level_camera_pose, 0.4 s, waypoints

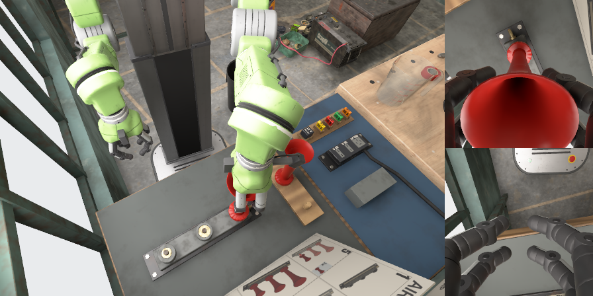R -221 594 341, 0 100 0, 93 0 36, 17, tips 18 -17 146, 18 17 146, -18 16 146, -18 -16 146. L 61 508 195, 0 100 0, 6 0 -100, 46, tips 18 31 146, 18 -31 147, -18 -31 147, -18 31 147. Base. Camera 715, 2 86 50, 100 -3 0
R445648335500600500593500536017t500500500i500500500m500500500r500500500 L515627299500600500506500400046t500500500i500500500m500500500r500500500 B500500500

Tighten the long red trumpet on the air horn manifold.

Rt500500501r500500499 L515626299500600500581500442046t500500499
